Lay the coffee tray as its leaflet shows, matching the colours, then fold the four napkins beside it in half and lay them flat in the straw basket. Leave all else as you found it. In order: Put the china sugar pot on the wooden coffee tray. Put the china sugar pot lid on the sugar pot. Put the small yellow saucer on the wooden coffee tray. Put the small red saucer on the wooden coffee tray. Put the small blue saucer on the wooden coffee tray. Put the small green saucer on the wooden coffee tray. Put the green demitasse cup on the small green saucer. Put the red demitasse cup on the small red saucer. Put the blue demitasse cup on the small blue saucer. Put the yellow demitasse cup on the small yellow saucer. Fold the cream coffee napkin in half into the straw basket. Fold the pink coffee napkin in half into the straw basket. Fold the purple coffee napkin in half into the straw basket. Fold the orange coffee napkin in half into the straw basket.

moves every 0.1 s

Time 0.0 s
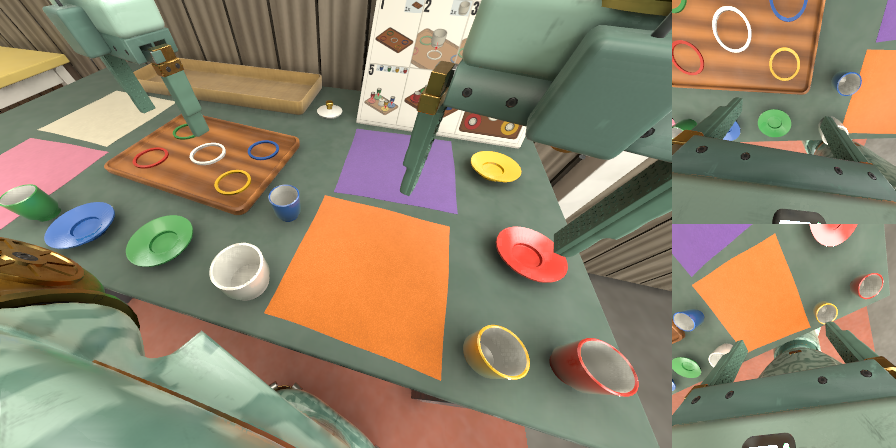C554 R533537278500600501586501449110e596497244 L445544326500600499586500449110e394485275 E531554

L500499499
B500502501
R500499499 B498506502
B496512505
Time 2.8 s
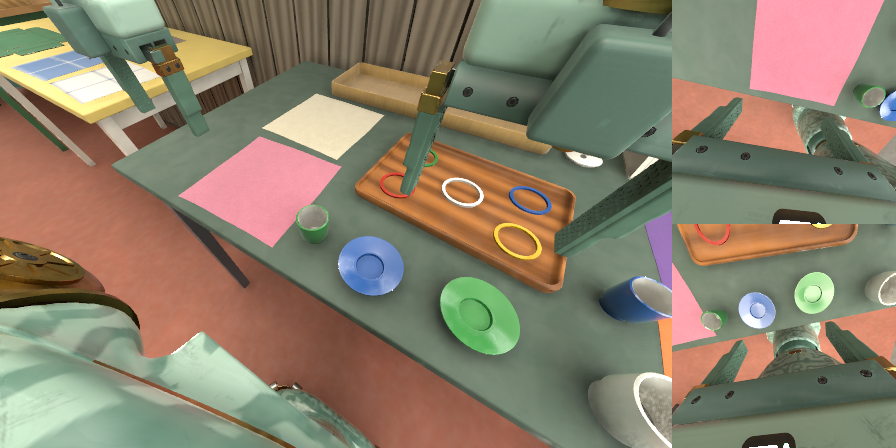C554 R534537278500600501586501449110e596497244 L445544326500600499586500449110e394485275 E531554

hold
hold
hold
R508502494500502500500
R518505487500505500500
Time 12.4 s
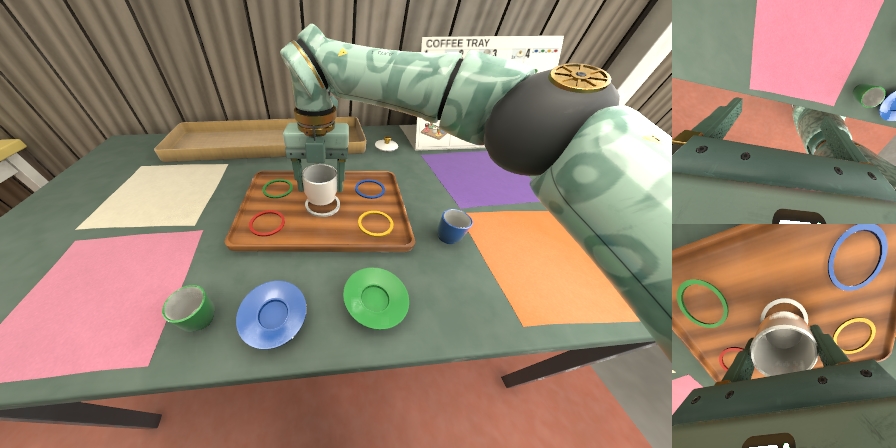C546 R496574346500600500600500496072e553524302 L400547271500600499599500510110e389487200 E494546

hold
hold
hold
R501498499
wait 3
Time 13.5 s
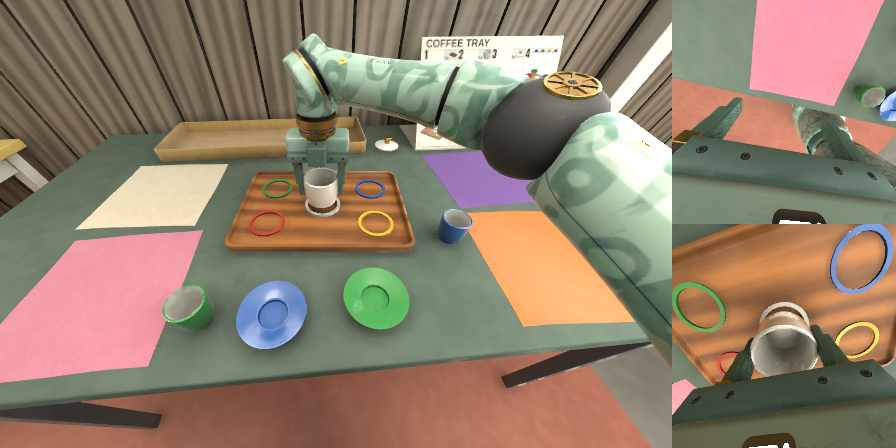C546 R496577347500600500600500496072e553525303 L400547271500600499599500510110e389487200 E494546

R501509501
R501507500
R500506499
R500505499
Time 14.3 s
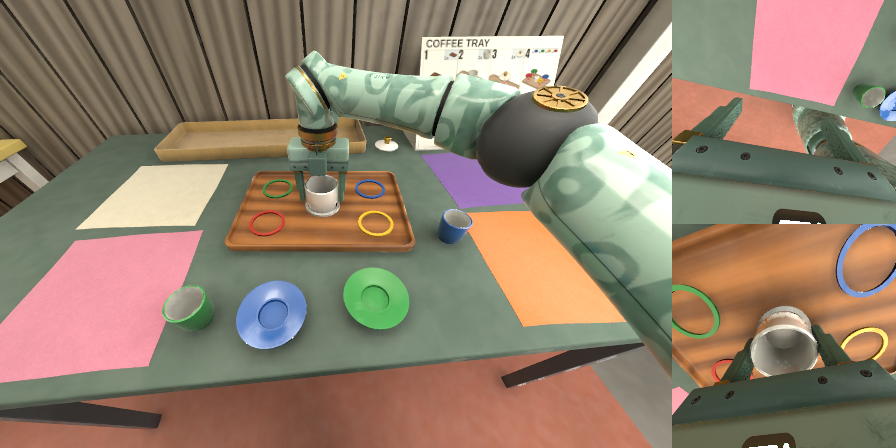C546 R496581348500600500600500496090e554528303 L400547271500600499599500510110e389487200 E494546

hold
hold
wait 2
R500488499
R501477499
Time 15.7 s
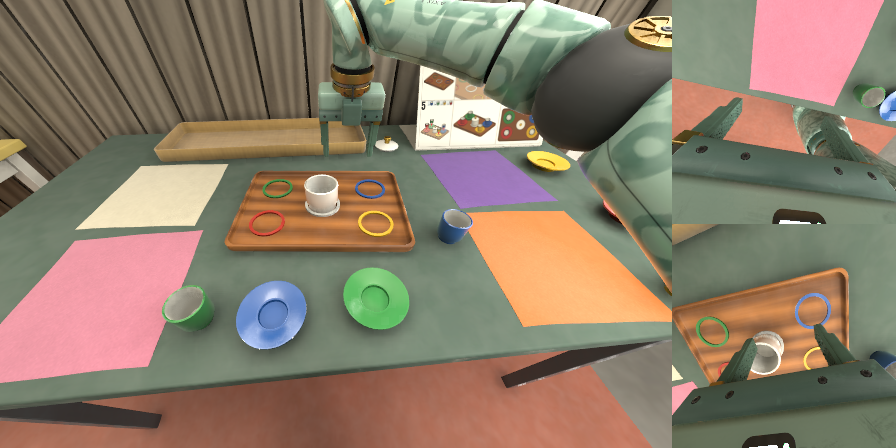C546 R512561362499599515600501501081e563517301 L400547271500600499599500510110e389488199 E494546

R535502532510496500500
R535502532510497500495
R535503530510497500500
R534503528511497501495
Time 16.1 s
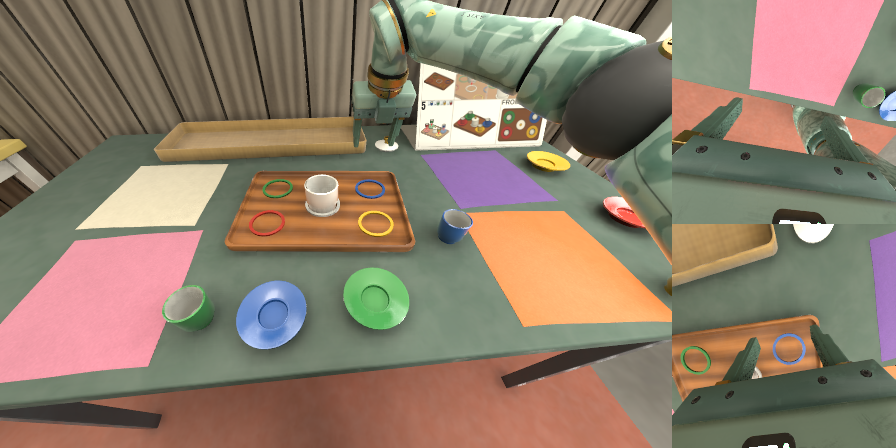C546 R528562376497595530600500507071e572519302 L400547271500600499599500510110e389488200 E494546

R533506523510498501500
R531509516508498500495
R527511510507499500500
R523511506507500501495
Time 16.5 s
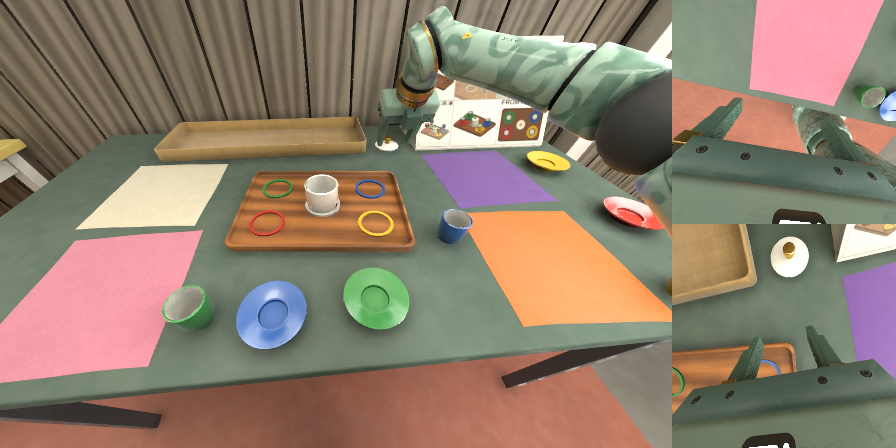C546 R540565384496591541600500510061e584524301 L400547271500600499599500510110e389488199 E494546

R519509503505500501500
R515507502504500500500
R508504500
hold
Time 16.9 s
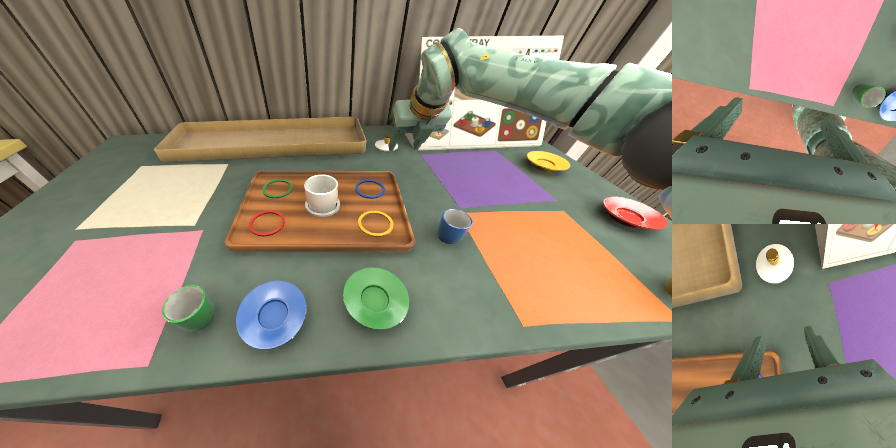C546 R548570385495588547600500510056e591526299 L400547271500600499599500510110e389488200 E494546

hold
hold
hold
B501500500
B502500500
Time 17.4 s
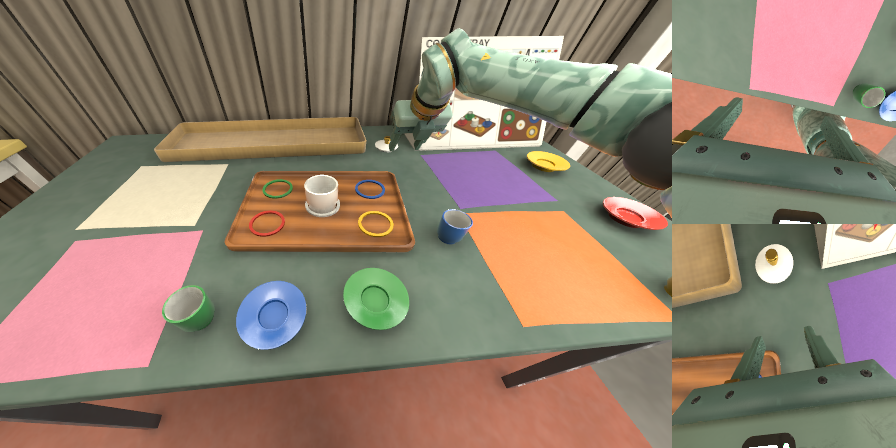C546 R548570385495588547600500510056e591526299 L400547271500600499599500510110e389488200 E494546

B503500500
B504500500
B505500500
B505500500
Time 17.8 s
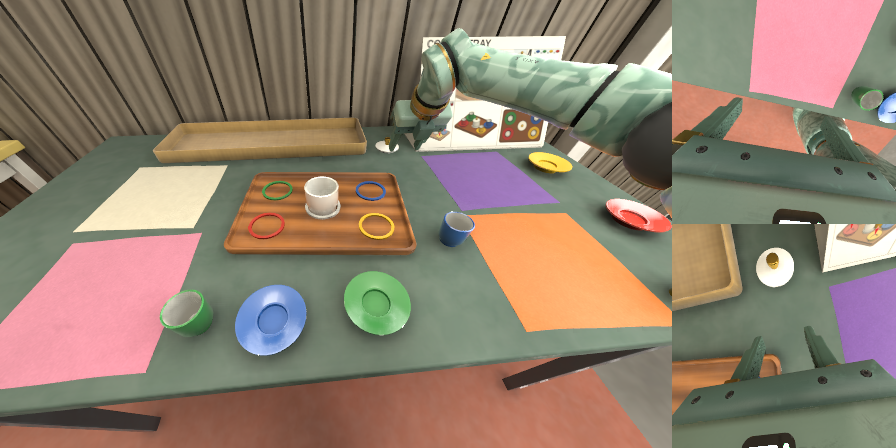C546 R548570385495588547600500510056e591526299 L400547271500600499599500510110e389487199 E494546

B506500500
B507500500
B508500500
B509500500
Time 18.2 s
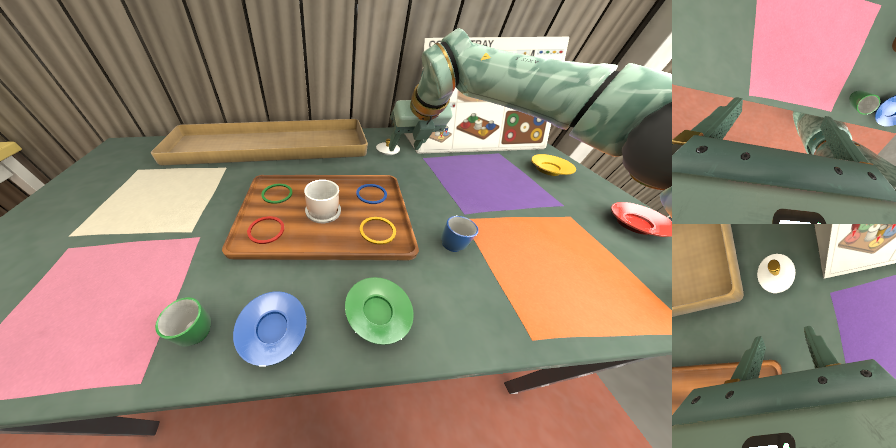C546 R548570385495588547600500510056e591526299 L400547271500600499599500510110e389487199 E494546

B509500500
B510500500
B510500500
B510500500
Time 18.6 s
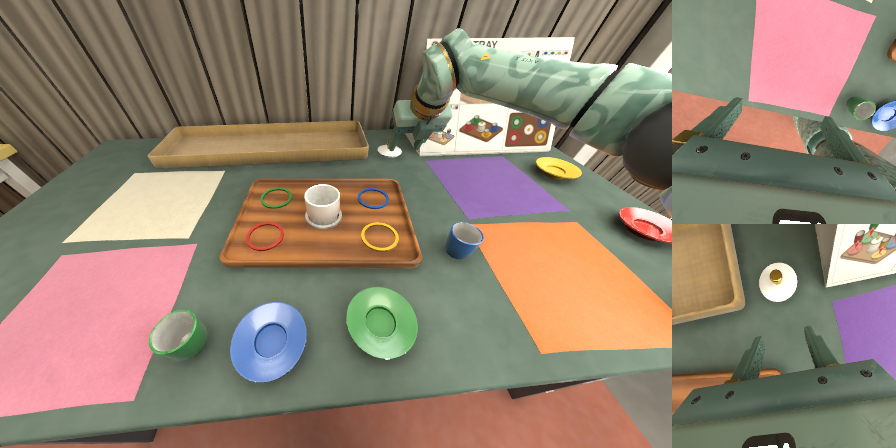C546 R548570385495588547600500510056e591526299 L400547271500600499599500510110e389487199 E494546

B511500500
B511500500
B510500500
B510500500
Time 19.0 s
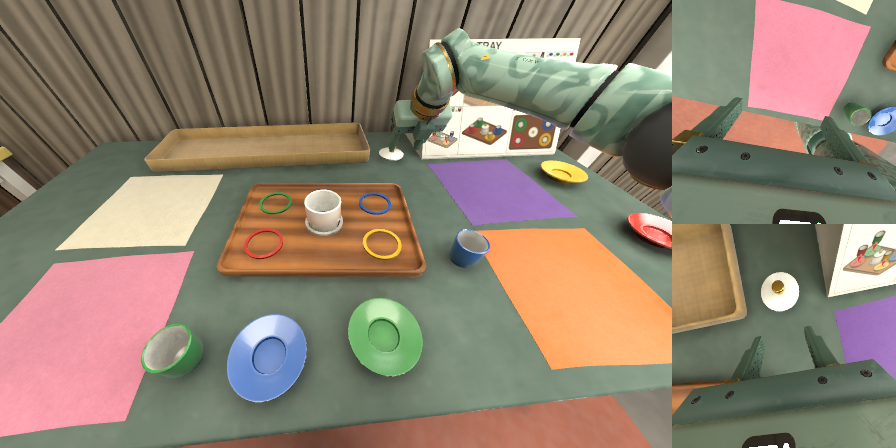C546 R548570385496588547600500510056e591526299 L400547271500600499599500510110e389487199 E494546

B510500500
B510500500
B510500500
B509500500
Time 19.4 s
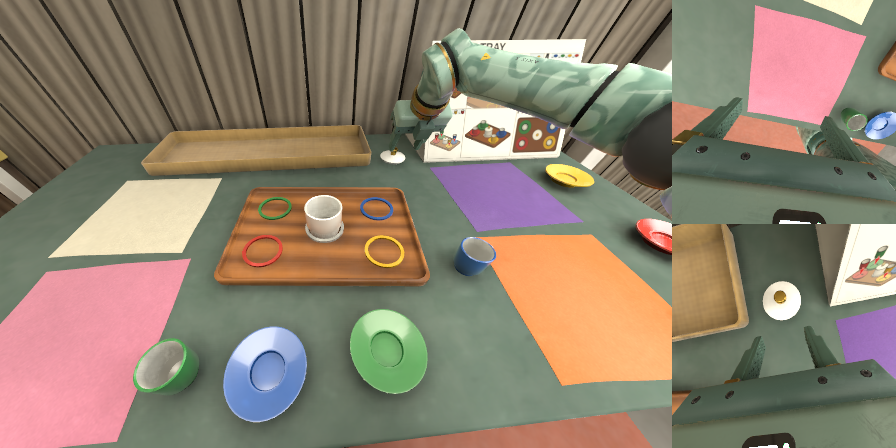C546 R548570385495588547600500510056e591526299 L400547271500600499599500510110e389487199 E494546

B508500500
B508500500
B507500500
B506500500
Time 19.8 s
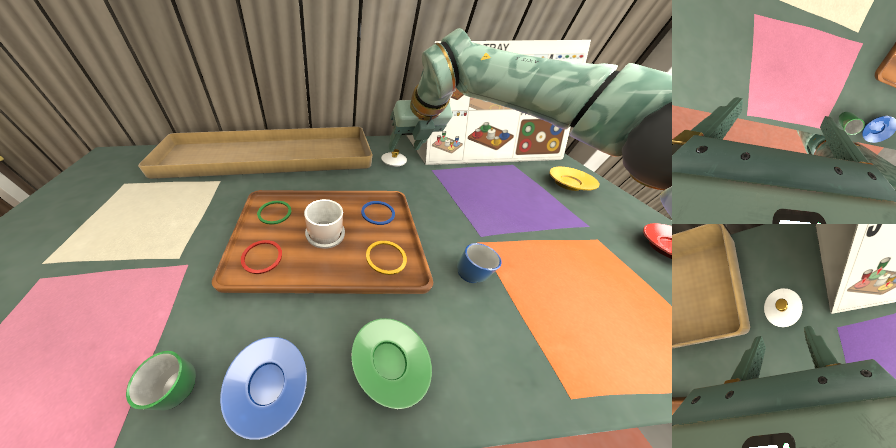C546 R548570385495588547600500510056e591526299 L400547271500600499599500510110e389487199 E494546

B506500500
B505500500
B504500500
hold
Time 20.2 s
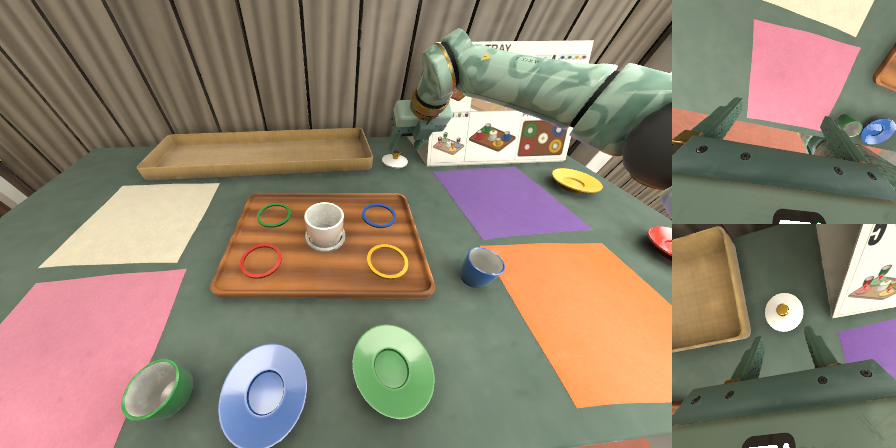C546 R548570385495588547600500510056e591526299 L400547271500600499599500510110e389487199 E494546

B502500500
hold
hold
hold
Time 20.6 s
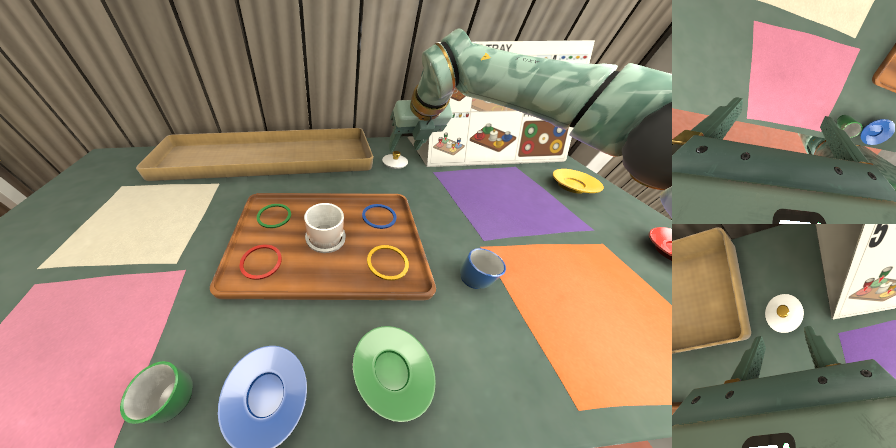C546 R548570385496588547600500510056e591526299 L400547271500600499599500510110e389487199 E494546

hold
hold
hold
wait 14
R500503504502500500497
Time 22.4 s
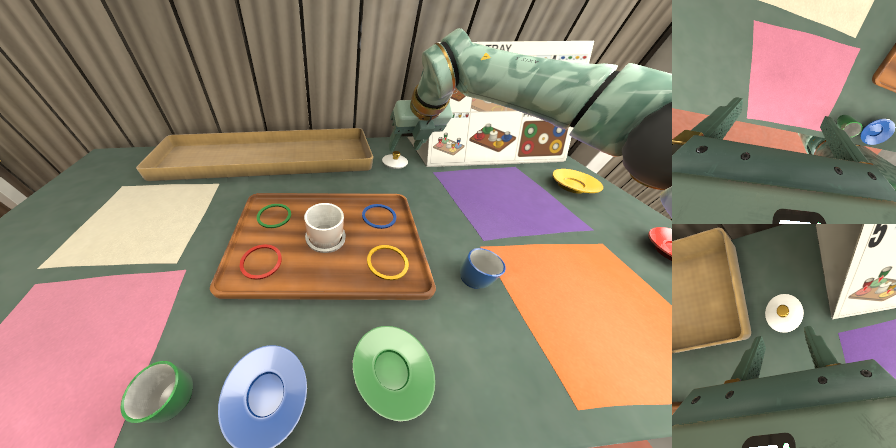C546 R548570386495588548600500510056e591526299 L400547271500600499599500510110e389488200 E494546

R500507510503500500500
R500510515505500501500
R500513517506500501495
R499514516505500501500
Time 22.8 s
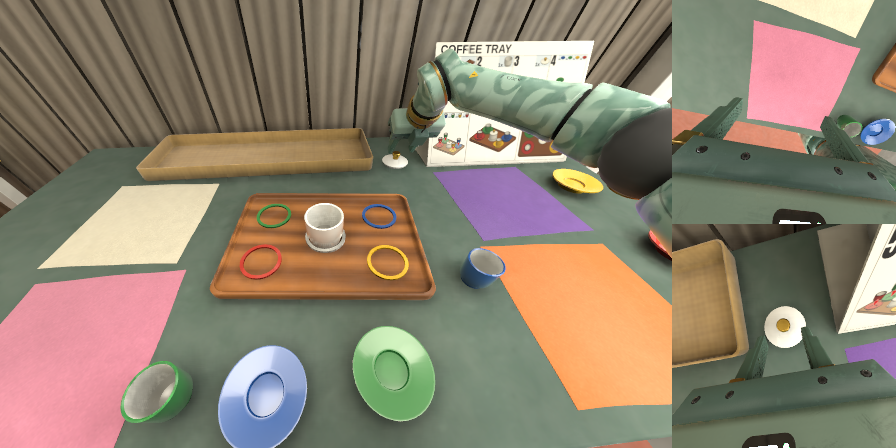C546 R548575392495584553600500510048e589530301 L400547271500600499599500510110e389487200 E494546

R499514515504500500500
R500513513
R499512509501500500497
R499509506
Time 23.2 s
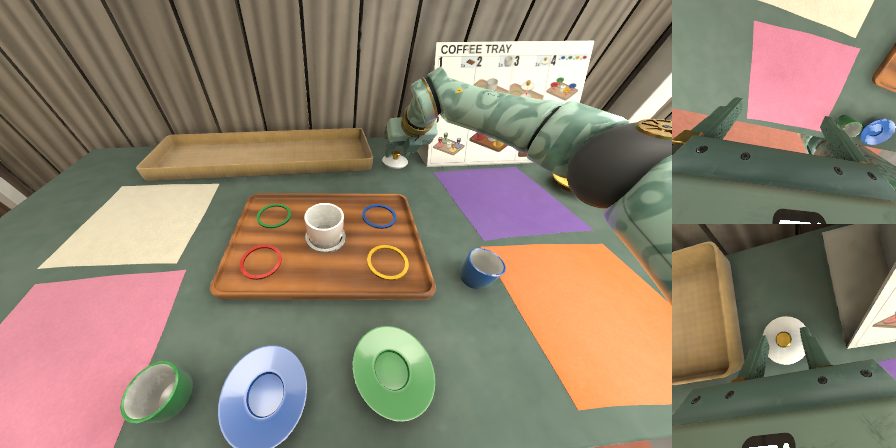C546 R548581398495583555600500509045e584535302 L400547271500600499599500510110e389487200 E494546

R499507504
R500504502
hold
hold
hold
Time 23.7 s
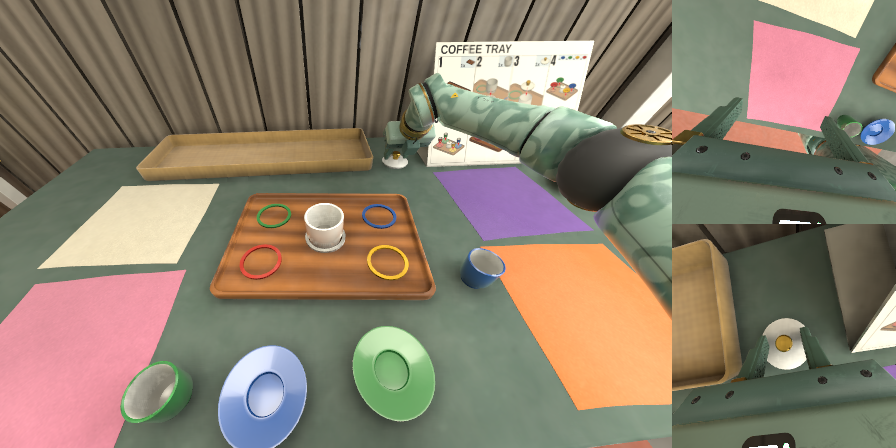C546 R547583399495583555600500509045e583536303 L400547271500600499599500510110e389487200 E494546

R500499500500500500495
hold
R500499499500500500495
hold
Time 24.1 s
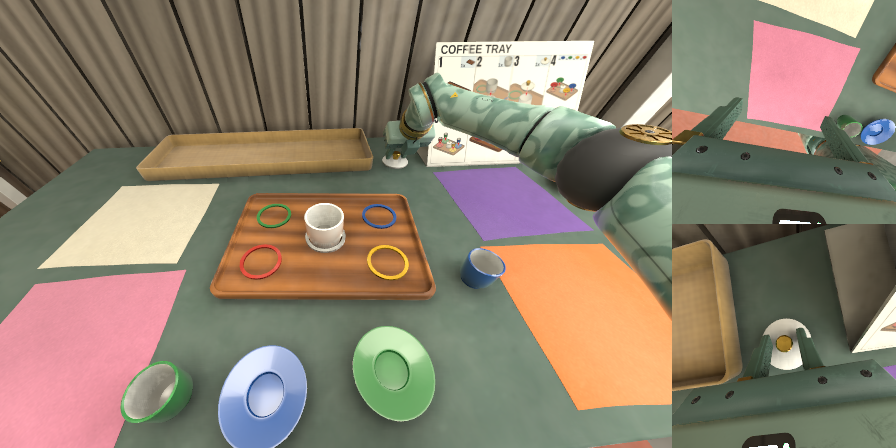C546 R547583399495583555600500509035e582536303 L400547271500600499599500510110e389487200 E494546

R500499499500500500495
R500499500
R500500500500500500495
hold
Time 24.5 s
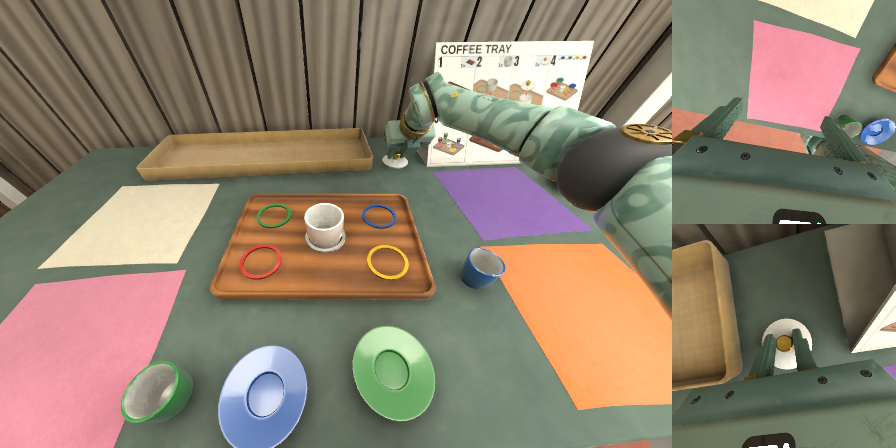C546 R547583399495583555600500509025e582536303 L400547271500600499599500510110e389488200 E494546

R500500499500500500495
hold
R500501499500500500495
hold
hold
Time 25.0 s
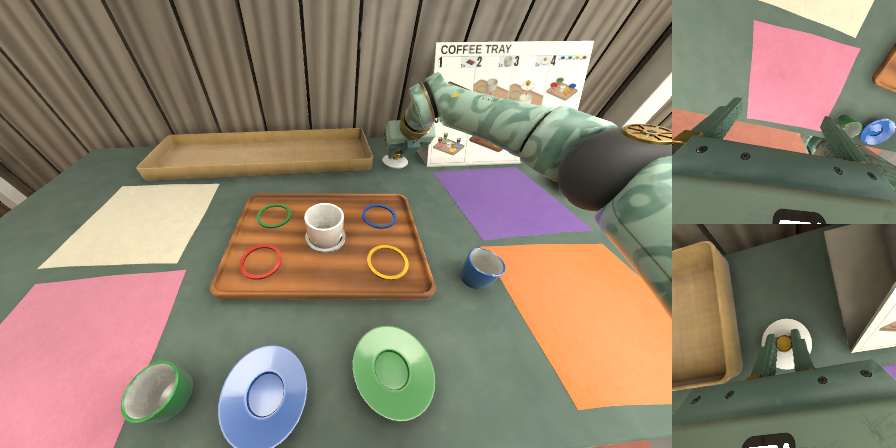C546 R548582399495583556600500509021e583536303 L400547271500600499599500510110e389488200 E494546

hold
R500489498
R500476495
R498464490
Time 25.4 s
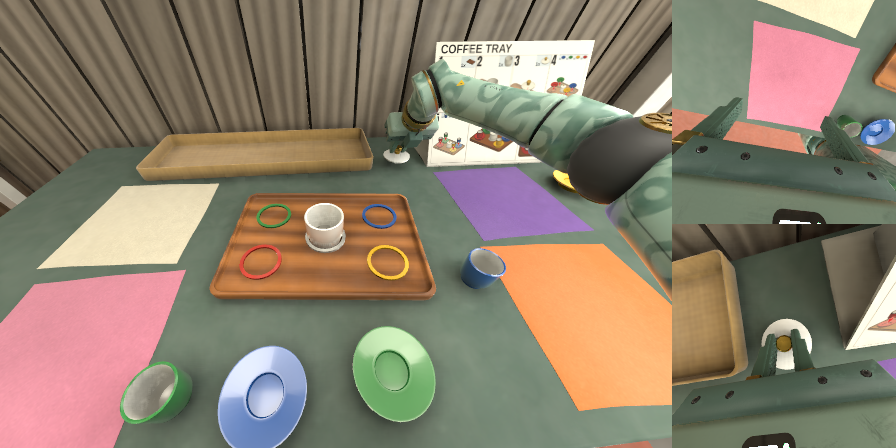C546 R547578398495583556600500509021e584533302 L400547271500600499599500510110e389487199 E494546

R493462483
R485468473500497500500
R479477465500495500500
R476484460499495500500
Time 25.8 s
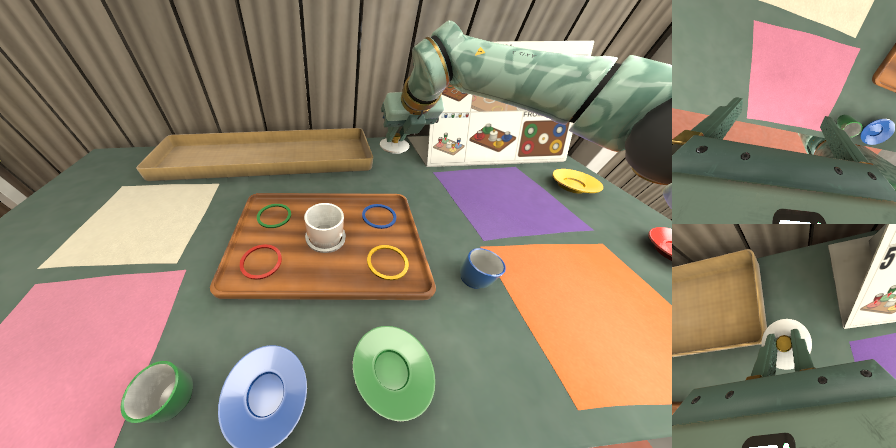C546 R540563385492582556599500514021e590525299 L400547271500600499599500510110e389487200 E494546

R473490458499495500500
R472492457499495500500
R473492458499495501500
R472492458500495501500
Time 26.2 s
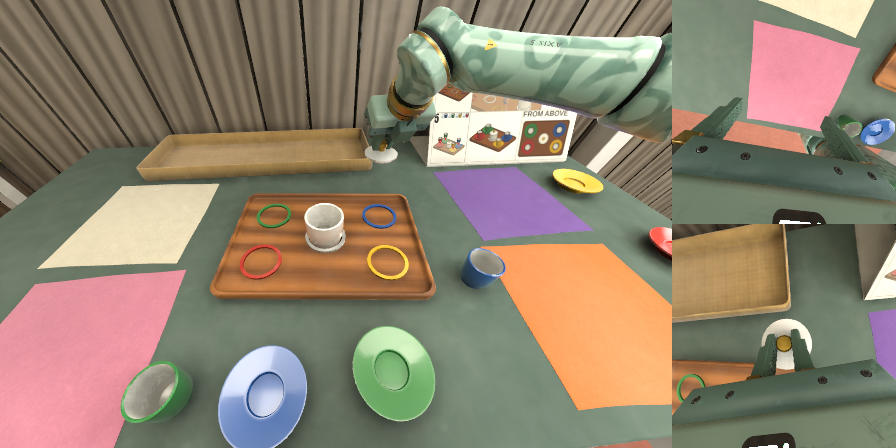C546 R528560366488583555598500521021e595520296 L400547271500600499599500510110e389487200 E494546

R472492458499495500500
R472492457499495500500
R472492457500495500500
R472492458500494500500
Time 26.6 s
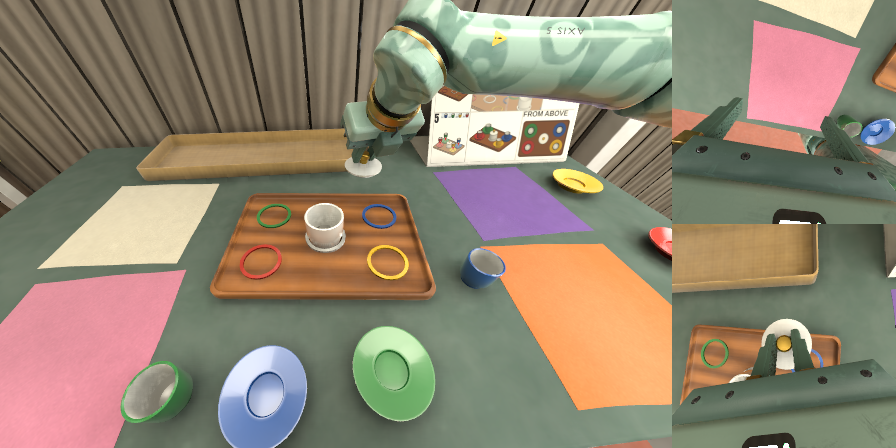C546 R515556348484582554596500529021e594515295 L400547271500600499599500510110e389487200 E494546

R472494459499495500500
R473497461499496500500e486494503
R475502464500496500500e485497504
R479506470500497500500e485498504
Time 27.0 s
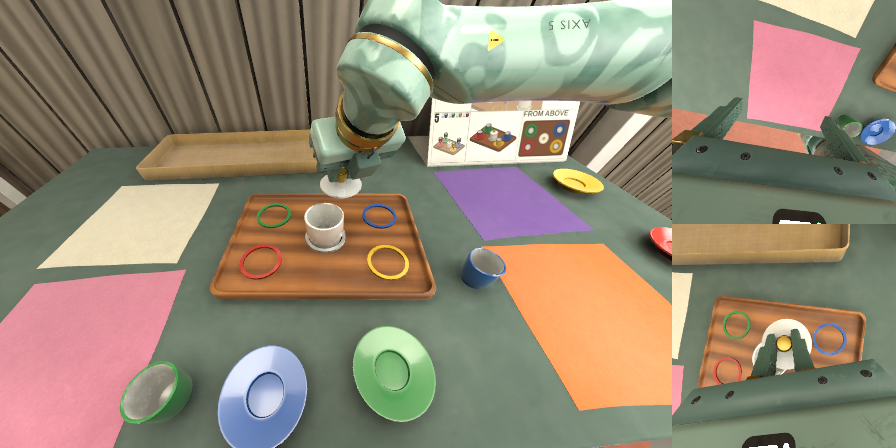C546 R504556331481583553594500534021e588512296 L400547270500600499599500510110e389487199 E494546

R482508476e486499504
R486509481e487501504
R490509486
R494505493
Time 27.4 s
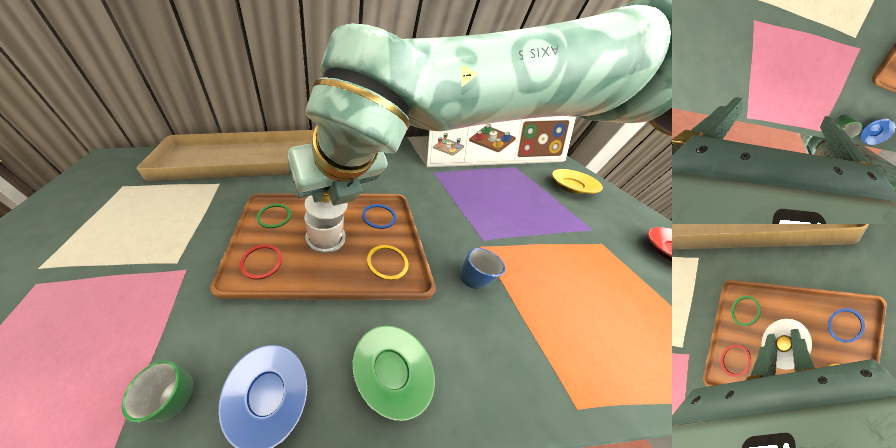C546 R499560325481583553594500535021e582512298 L400547271500600499599500510110e389488200 E494546

R498501497
hold
hold
R500502501
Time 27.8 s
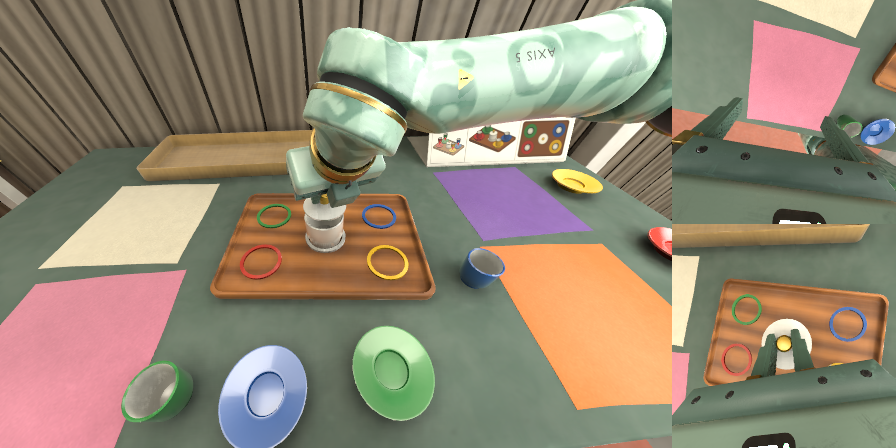C546 R498561324480583553594500535021e582512298 L400547271500600499599500510110e389488200 E494546

R499505501
R499508501
R500509501
R500508500
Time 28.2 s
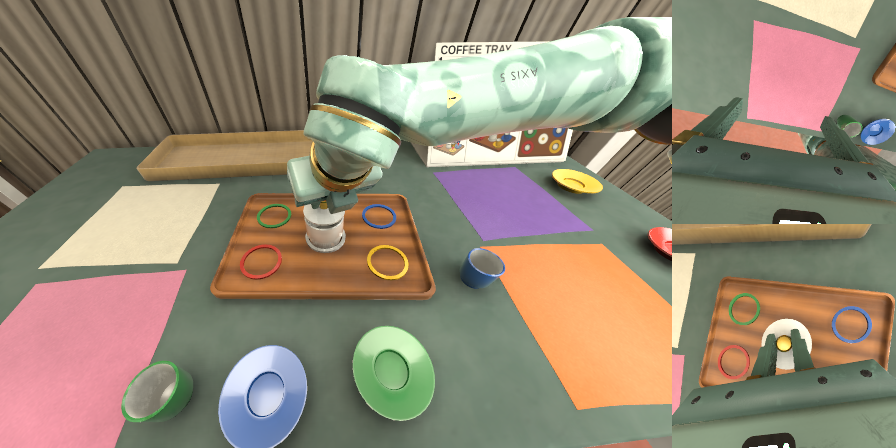C546 R498564325480583553594500535021e581514299 L400547271500600499599500510110e389488200 E494546

R500507499
R500506499
R500504499
hold
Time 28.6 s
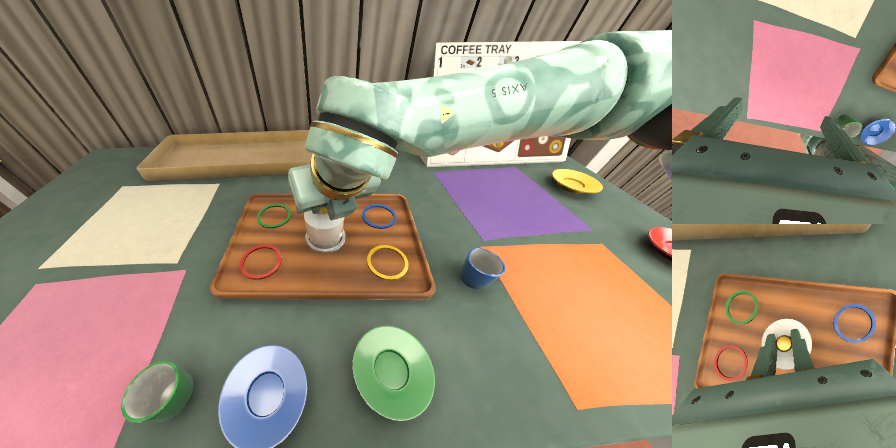C546 R498567325481583553594500535021e581515299 L400547271500600499599500510110e389488200 E494546

hold
hold
R501500500
R501501500500500500526
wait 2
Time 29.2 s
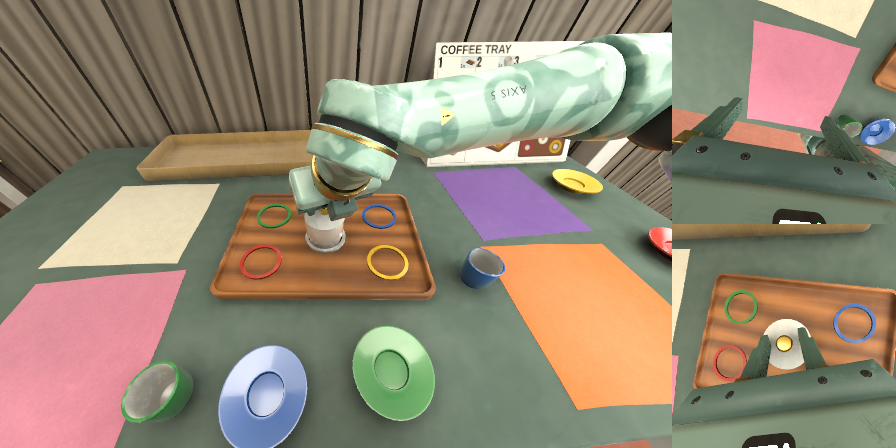C546 R498568325481583553594500535039e581516299 L400547271500600499599500510110e389488200 E494546

hold
hold
hold
R501488498
R504477496500500500505
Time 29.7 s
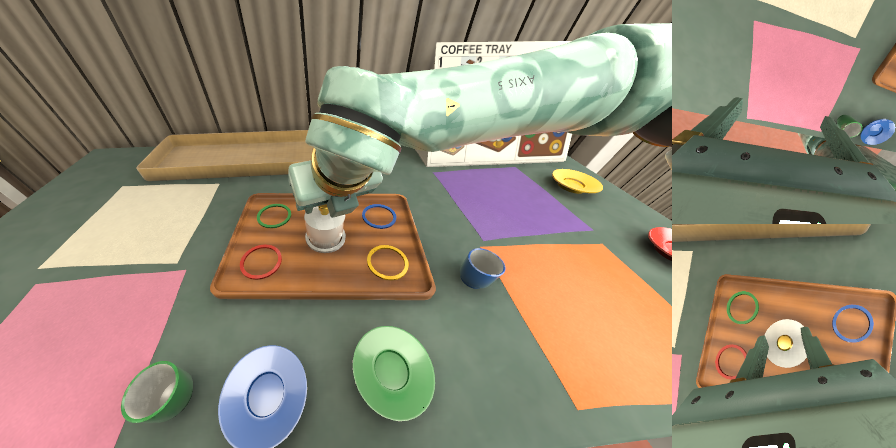C546 R498564324480583553594500535049e581515299 L400547271500600499599500510110e389488200 E494546

R513469497500501500500
R523469500499503500505
R535477504499506500500
R544489508499508500505
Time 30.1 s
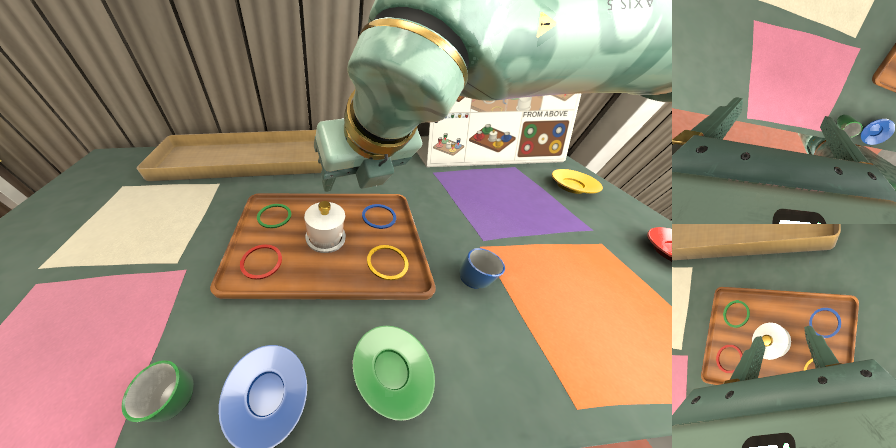C546 R511553325483583553596501529062e590509294 L400547271501600499599500510110e389488200 E494546

R548497511499508500500
R548501511499508500504
R548502511499508499500
R548502511499508499505
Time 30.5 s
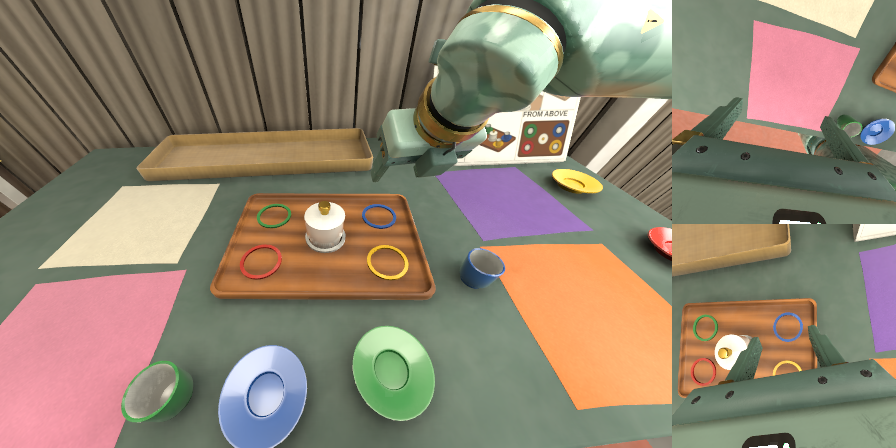C546 R529553330489584553598501519066e607511287 L400547271501600499599500510110e389488200 E494546

R548503511499508500500
R548503511499508500504
R548502512499508499500
R547502512499508499505
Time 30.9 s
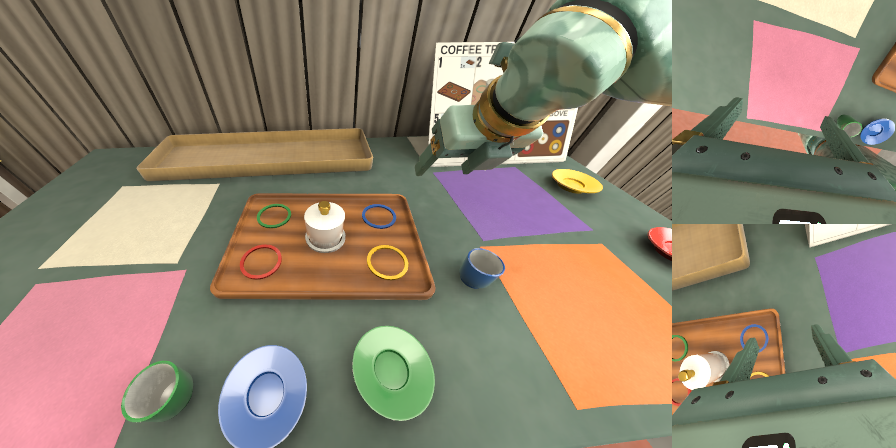C546 R553555336496585553600501506080e620516278 L400547271501600499599500510110e389488200 E494546

R548502511499508499500
R548502511499508500505
R548502511499509500500
R547502511499508499504
